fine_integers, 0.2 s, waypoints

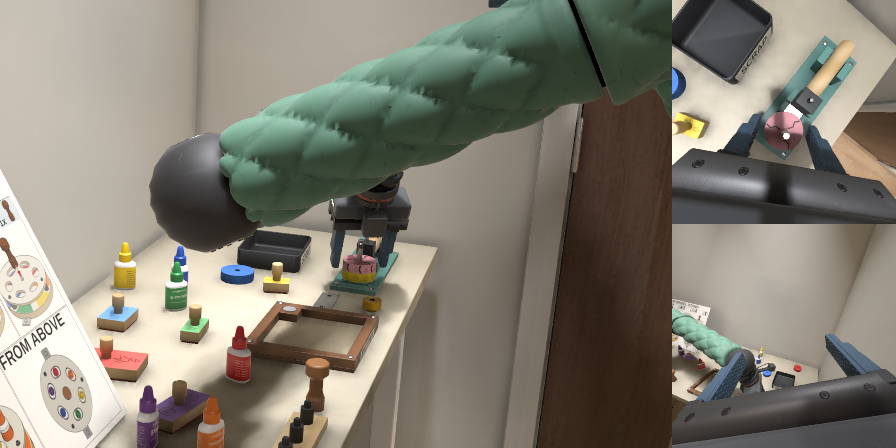R 656 -157 408, 65 76 -7, 72 -59 37, 110. L 747 9 43, 33 -20 -92, -51 -86 0, 64. Base. Camera -376 1158 580, 69 -67 -29, -68 -73 7
65600,-15661,40755,-17012,-12075,-18866,11000,74691,936,4291,28760,-7895,5674,6357,0,0,0

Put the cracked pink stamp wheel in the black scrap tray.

65609,-15660,40751,-17008,-12084,-18873,11000,74663,934,4243,28715,-8017,5650,3757,-2,3,1
